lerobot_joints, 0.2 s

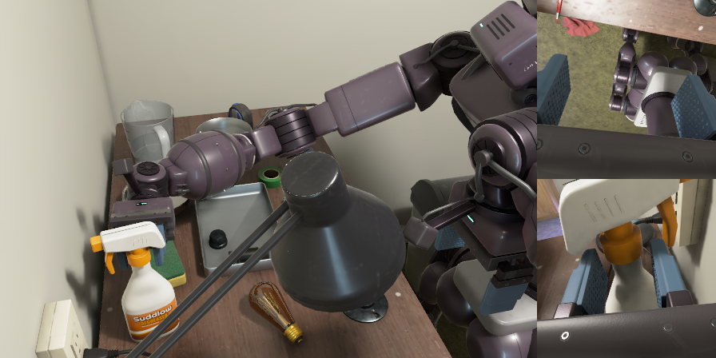R joints 101 31 -36 54 135 -54 99, 908 57 157, 8 100 0, 100 -8 0, 42. L joints 87 95 -13 142 117 -105 77, 502 265 248, 0 0 -100, 0 -100 0, 94. Torso joints 61. Camera 827 612 681, -17 -79 -59, -98 21 0
{"right_j1.pos": 101.0, "right_j2.pos": 31.3, "right_j3.pos": -35.9, "right_j4.pos": 53.8, "right_j5.pos": 135.1, "right_j6.pos": -53.8, "right_j7.pos": 99.4, "right_grip.pos": 44, "left_j1.pos": 86.5, "left_j2.pos": 94.7, "left_j3.pos": -12.6, "left_j4.pos": 141.5, "left_j5.pos": 117.3, "left_j6.pos": -105.2, "left_j7.pos": 76.5, "left_grip.pos": 100, "t1.pos": 60.7}

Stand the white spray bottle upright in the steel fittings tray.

{"right_j1.pos": 101.6, "right_j2.pos": 30.0, "right_j3.pos": -36.0, "right_j4.pos": 52.7, "right_j5.pos": 134.7, "right_j6.pos": -53.4, "right_j7.pos": 99.2, "right_grip.pos": 44, "left_j1.pos": 86.6, "left_j2.pos": 94.7, "left_j3.pos": -12.6, "left_j4.pos": 141.5, "left_j5.pos": 117.3, "left_j6.pos": -105.2, "left_j7.pos": 76.5, "left_grip.pos": 100, "t1.pos": 60.7}
